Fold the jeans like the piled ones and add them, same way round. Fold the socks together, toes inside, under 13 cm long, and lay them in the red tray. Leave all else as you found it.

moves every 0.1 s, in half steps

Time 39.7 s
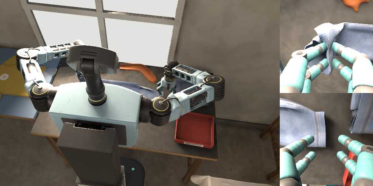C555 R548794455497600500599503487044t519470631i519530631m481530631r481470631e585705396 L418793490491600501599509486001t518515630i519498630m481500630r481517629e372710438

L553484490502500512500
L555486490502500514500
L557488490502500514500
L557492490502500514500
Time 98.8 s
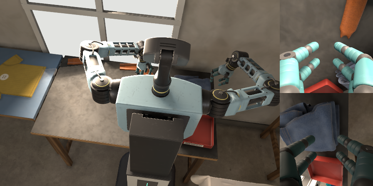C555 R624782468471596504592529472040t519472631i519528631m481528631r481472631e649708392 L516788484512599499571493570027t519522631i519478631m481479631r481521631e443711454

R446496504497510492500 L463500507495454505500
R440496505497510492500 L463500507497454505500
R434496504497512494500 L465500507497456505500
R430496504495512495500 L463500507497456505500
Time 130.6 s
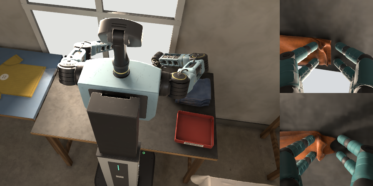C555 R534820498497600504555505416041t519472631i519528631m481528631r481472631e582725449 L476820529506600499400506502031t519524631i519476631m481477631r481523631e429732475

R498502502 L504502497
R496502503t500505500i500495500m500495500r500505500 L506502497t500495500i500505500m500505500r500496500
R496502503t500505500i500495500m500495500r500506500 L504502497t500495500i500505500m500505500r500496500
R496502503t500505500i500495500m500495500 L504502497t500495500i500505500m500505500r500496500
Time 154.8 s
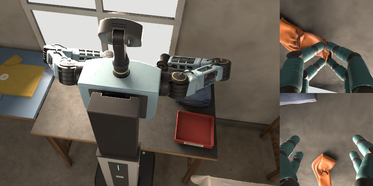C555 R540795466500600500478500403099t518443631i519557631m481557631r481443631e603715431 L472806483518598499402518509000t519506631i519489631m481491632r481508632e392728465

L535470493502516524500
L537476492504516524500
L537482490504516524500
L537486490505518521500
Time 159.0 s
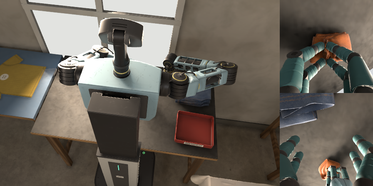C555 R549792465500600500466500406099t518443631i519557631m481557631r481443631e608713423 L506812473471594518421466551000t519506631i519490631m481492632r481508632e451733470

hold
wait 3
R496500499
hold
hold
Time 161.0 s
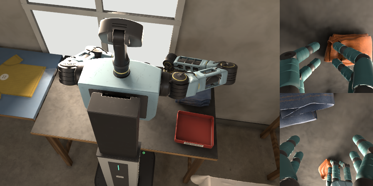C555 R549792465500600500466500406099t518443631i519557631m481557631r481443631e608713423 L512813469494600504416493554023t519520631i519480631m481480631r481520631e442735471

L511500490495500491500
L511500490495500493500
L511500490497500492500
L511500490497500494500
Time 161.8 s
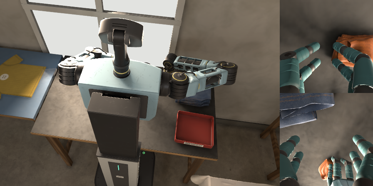C555 R549792465500600500466500406099t518443631i519557631m481557631r481443631e607713423 L515813467500600500416500554023t519520631i519480631m481480631r481520631e442737471

hold
L498486498t500506500i500494500m500494500r500506500
L497470496t500518500i500482500m500482500r500518500
L497450496t500529500i500472500m500471500r500529500e496474515
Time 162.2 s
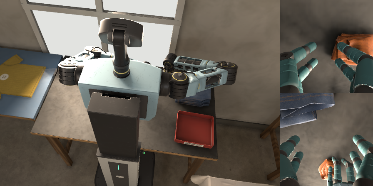C555 R549792465500600500466500406099t518443631i519557631m481557631r481443631e607713423 L515810467500600500416500554046t519532632i519470631m481470631r481530631e441736471

L495436497t500535500i500465500m500464500r500536500
L482428499t500529500i500469500m500469500r500531500
L462428502t500517499i500480499m500480499r500520499
L430434507
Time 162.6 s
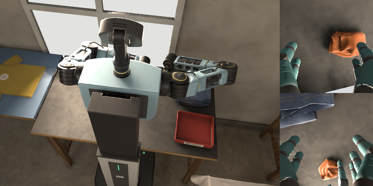C555 R549792465500600500466500406099t518443631i519557631m481557631r481443631e607712423 L512798467501600500416500554112t519565632i519436631m481436631r481564632e437730475

L401442511
L381452514
L375460515
L379468514
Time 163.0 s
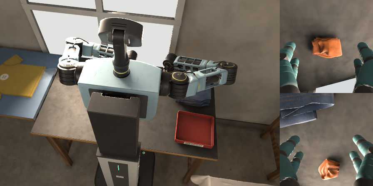C555 R549792465500600500466500406099t518443631i519557631m481557631r481443631e607712423 L492790469501600501416501554112t519566631i519434631m481434631r481566631e419725477

L383474516
L387476515
L387478515e394464466
L387480513
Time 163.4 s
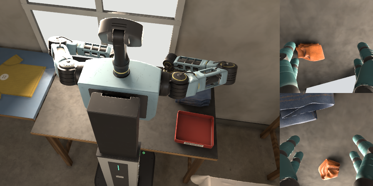C555 R549792465500600500466500406099t518443631i519557631m481557631r481443631e608712423 L473786472501600500416501554112t519566631i519434631m481434631r481566631e399720472

L387482513
L385484513
L385484515
L383486516
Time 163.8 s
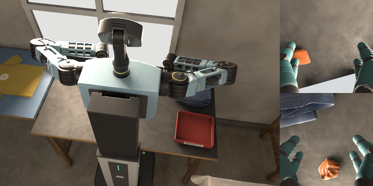C555 R549792465500600500466500406099t518443631i519557631m481557631r481443631e608713423 L454783475501600500416501554112t519566631i519434631m481434631r481566631e381714461

L383488516
L383490514
L385492513
L393492512
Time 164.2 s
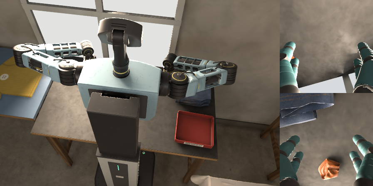C555 R548792465500600500466500406099t518443631i519557631m481557631r481443631e608713423 L436781477501600500416501554112t519566631i519434631m481434631r481566631e368709445

L406494510
L429496509
L448498506
L470500503
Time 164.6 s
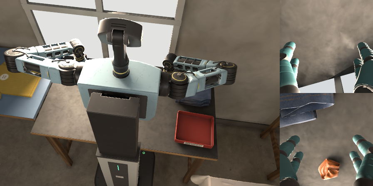C555 R548792465500600500466500406099t518443631i519557631m481557631r481443631e607713423 L422781479501600500416501554112t519566631i519434631m481434631r481566631e363706434

hold
hold
hold
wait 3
L504498497
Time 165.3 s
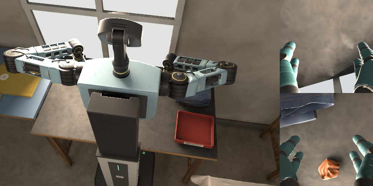C555 R548792465500600500466500406099t518443631i519557631m481557631r481443631e607713423 L421781479500600500416500554112t519566631i519434631m481434631r481566631e363705433

hold
hold
hold
hold
R492498499t500512500i500488500m500488500r500511500
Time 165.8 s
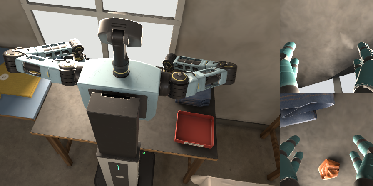C555 R548792465500600500466500406098t518443631i519557631m481557631r481443631e607713423 L421781479500600500416500554112t519566631i519434631m481434631r481566631e363705433

R480498501502502500500e491500520
R464500503504504499500t500511500i500489500m500489500r500511500e483504533
R448502506506506499500t500511500i500489500m500489500r500510500e476508544
R432504506506506497500t500511500i500488500m500489500r500511500 L500500498
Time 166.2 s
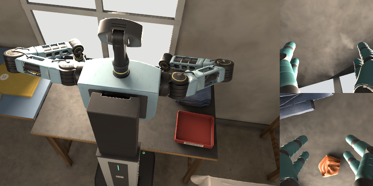C555 R542792466501600502464502407067t518459631i519542631m481542631r481457632e605713428 L421781479500600500416500554112t519566631i519434631m481434631r481566631e363705433

R422506508508508497500t500510500i500489500m500489500r500511500
R416508509510508497500t500505500i500495500m500496500r500504500
R414510509510508497500i500496500m500496500r500504500
R412510509510508497500t500503499i500496499m500496499r500504499
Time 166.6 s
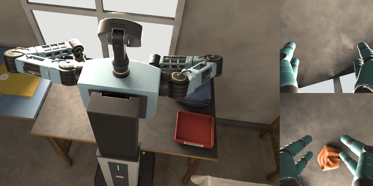C555 R528794468504600507460508409052t518466631i519534631m481535631r481465632e596718439 L421781479500600500416500554112t519566631i519434631m481434631r481566631e363705433

R412512509512510496500t500507498i500490498m500490498r500510498
R412512509512510496500t501500500i500499500m500499500r500502500e422526558
R410514510514512496500
R406518510514512496500t500497501i500504501
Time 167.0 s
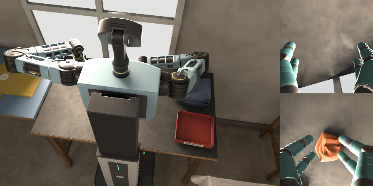C555 R514796470507599512455514412046t519468631i519531631m481531631r481469631e583723450 L421781479500600500416500554112t519566631i519434631m481434631r481566631e363705433

R405522512514512496500
R415526513513512494500r500499500
R431532510513510494500
R456540507
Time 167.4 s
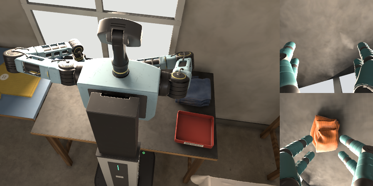C555 R499801473512597519449522417049t519467631i519533631m481532631r481467631e566729456 L421781479500600500416500554112t519566631i519434631m481434631r481566631e363705433

R478548501508502499500
R494546501
R500536500504500499500
R502522498
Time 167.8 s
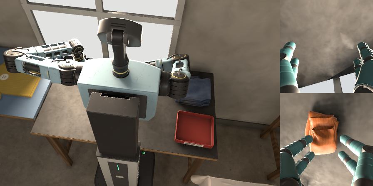C555 R496809473514597522449526418049t519467631i519533631m481532631r481467631e562733455 L421781479500600500416500554112t519566631i519434631m481434631r481566631e363705433

hold
hold
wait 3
R504500499
R506500499
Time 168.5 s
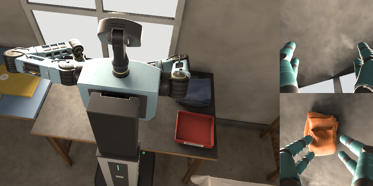C555 R496810473514597522449526418049t519467631i519533631m481532631r481467631e561733455 L421781479500600500416500554112t519566631i519434631m481434631r481566631e363705433

hold
hold
R502498498
hold
hold
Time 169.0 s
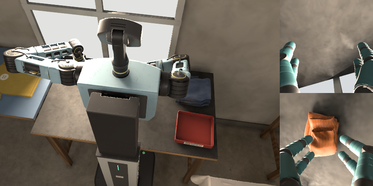C555 R497810473514597522449526418049t519467631i519533631m481532631r481467631e562733455 L421781479500600500416500554112t519566631i519434631m481434631r481566631e363705433

R498514500
R494528503
R494534503
R498530500
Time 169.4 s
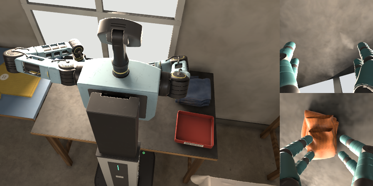C555 R496814474514597522449526418049t519467631i519533631m481532631r481467631e560735455 L421781479500600500416500554112t519566631i519434631m481434631r481566631e363705433

R500526498
R500524498
R502516498
R502508498
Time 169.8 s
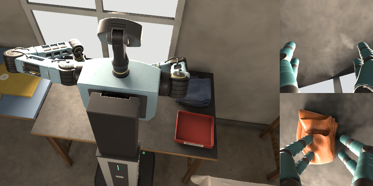C555 R496818474514597522449526418049t519467631i519533631m481532631r481467631e559737454 L421781479500600500416500554112t519566631i519434631m481434631r481566631e363705433

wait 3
Rm500501500
Rt500505500i500495500m500495500r500505500
R502500500502500500500
R502500500506500497500t500505500i500495500m500495500r500505500e493496505
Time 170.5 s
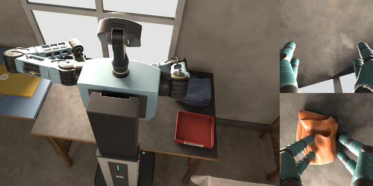C555 R496818474514597522449526418045t519470631i519531631m481531631r481469631e559737454 L421781479500600500416500554112t519566631i519434631m481434631r481566631e363705433

R502500500508500497500t500505500i500495500m500495500r500506500
R502500498507500495500t500505500i500495500m500495500r500506500
R502500498505500495500t500505500i500494500m500495500r500506500
R502500500505500495500t500505500i500494500m500495500r500506500
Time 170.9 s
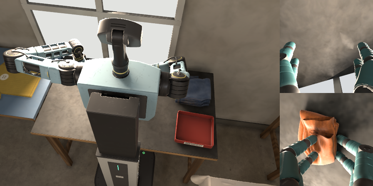C555 R496818474516595526450531419032t519476631i519524631m481524631r481476632e558736454 L421781479500600500416500554112t519566631i519434631m481434631r481566631e363705433

R502500500508500497500t500505500i500494500m500495500r500506500
R502500500508500497500t500506500i500494500m500495500r500506500
R502500498508500497500t500506500i500494500m500495500r500506500
R502500500507500495500t500506500i500494500m500495500r500506500
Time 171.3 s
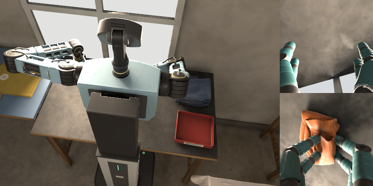C555 R496818475518594530450535421019t519483631i519517631m481519631r481482632e556737454 L421781479500600500416500554112t519566631i519434631m481434631r481566631e363705433

R502502500507500495500t500506500i500494500m500494500r500507500
R502502500507500495500t500506500i500494500m500494500r500507500
Rt500506500i500494500m500494500r500507500
R502500498506500497500t500507499i500494500m500494500r500508499
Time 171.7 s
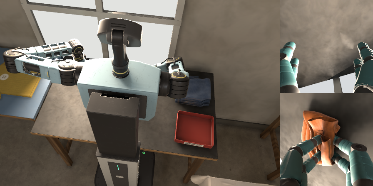C555 R496818475521592534451540422007t519488632i519511632m481513632r481487632e555737454 L421781479500600500416500554112t519566631i519434631m481434631r481566631e363705433

R502500498508500497500t500507499i500494500m500494500r500508499
R502502498507500495500t500503499i500492499m500493499r500509498
R502502500i500497499m500492499r500507499
Rt500504498i500495498m500496498r500505498
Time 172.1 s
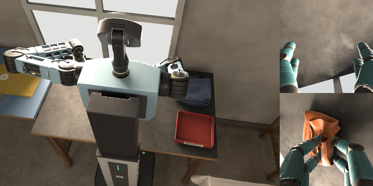C555 R496818475523590537452544424005t519489633i519510633m481510633r481489633e553737454 L421781479500600500416500554112t519566631i519434631m481434631r481566631e363705433

Rt500509496i500489495m500490495r500512494
Rt500513495i500483492m500485492r500518491
Rt500515493i500479490m500481490r500522489
R502500498
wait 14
R502494500502500500500
R502488500504500499500
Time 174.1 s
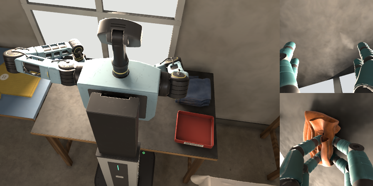C555 R496818475524590537453544424003t519490632i519509632m481509632r481490633e553737454 L421781479500600500416500554112t519566631i519434631m481434631r481566631e363706433

R502476500506500497500
R504466499507500495500
R504454499509498495500
R508446497511496494500
